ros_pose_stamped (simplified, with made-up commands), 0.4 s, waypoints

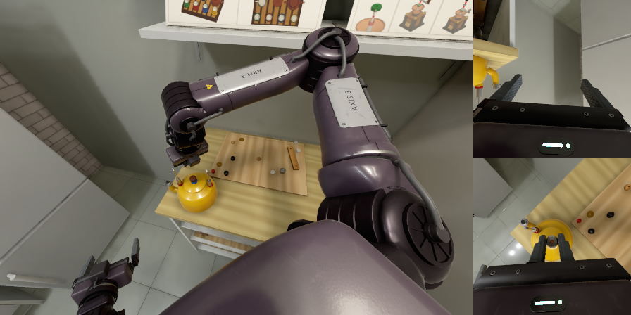R 508 -116 229, 43 1 -90, 2 -100 0, 22. L 426 203 85, 88 -9 -47, 16 98 9, 110. Base. Head -35 48. Camera 118 -45 649, 55 -38 -74, -57 -82 0
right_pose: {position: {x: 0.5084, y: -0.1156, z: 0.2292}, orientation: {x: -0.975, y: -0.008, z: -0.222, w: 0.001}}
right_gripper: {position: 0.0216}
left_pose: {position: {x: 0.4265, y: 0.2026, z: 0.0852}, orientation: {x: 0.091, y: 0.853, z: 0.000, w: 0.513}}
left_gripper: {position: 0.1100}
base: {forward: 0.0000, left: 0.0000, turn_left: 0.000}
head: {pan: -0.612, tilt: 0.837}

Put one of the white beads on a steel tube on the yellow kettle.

right_pose: {position: {x: 0.5199, y: -0.0577, z: 0.2255}, orientation: {x: -0.975, y: -0.007, z: -0.224, w: 0.004}}
right_gripper: {position: 0.0004}
left_pose: {position: {x: 0.4266, y: 0.2031, z: 0.0850}, orientation: {x: 0.091, y: 0.853, z: 0.000, w: 0.513}}
base: {forward: -0.0001, left: -0.0001, turn_left: 0.000}
head: {pan: -0.610, tilt: 0.837}
